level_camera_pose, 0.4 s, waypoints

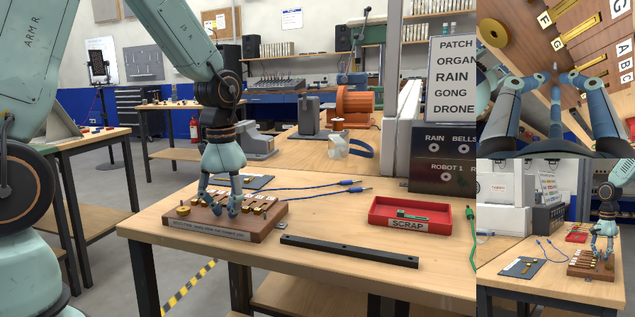R -41 290 694, 0 100 0, 100 0 4, 18, tips 0 -18 146, 12 7 144, -16 10 146. Base. Camera 332, -2 25 97, 100 6 0
R490573423500600500600500504018t500500500i500500500m500500500 B500500500

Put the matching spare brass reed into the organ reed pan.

R490572423500600500600500504035t500494500i516510504m494503500
